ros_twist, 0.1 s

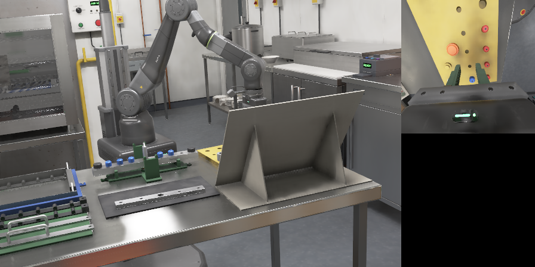R 500 295 79, 0 -1 -100, -98 19 0, 35. Base. Camera 1858 -686 524, -85 47 -26, 50 86 -8

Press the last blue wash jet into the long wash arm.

twist: {linear: {x: 0.012, y: 0.183, z: -0.024}, angular: {x: 0.00, y: 0.00, z: 0.00}}
gripper: {position: 0.035}
cmd_vel: {linear: {x: 0.000, y: 0.000}, angular: {z: 0.00}}
